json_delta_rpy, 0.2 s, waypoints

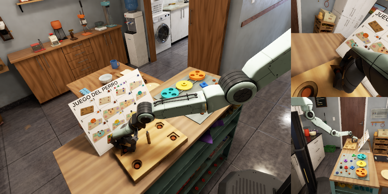R 767 316 931, -1 13 -99, 100 9 0, 14, tips 22 33 128, 23 79 130, 8 53 83, -13 50 74. Base. Camera 388 665 1590, 42 -69 -59, -89 -43 -13

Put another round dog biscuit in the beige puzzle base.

{"arm": {"position": {"x": -1.0, "y": -0.4, "z": 5.8}, "rotation": {"roll": -0.6, "pitch": 0.3, "yaw": 0.0}, "grip": 0.17, "thumb": {"thumb_x": 0.0, "thumb_y": -4.0, "thumb_z": 0.0}, "index": {"index_x": -2.0, "index_y": 8.0, "index_z": 0.0}, "middle": {"middle_x": 0.0, "middle_y": 0.0, "middle_z": 3.0}, "ring": {"ring_x": 0.0, "ring_y": -1.0, "ring_z": 3.0}}}
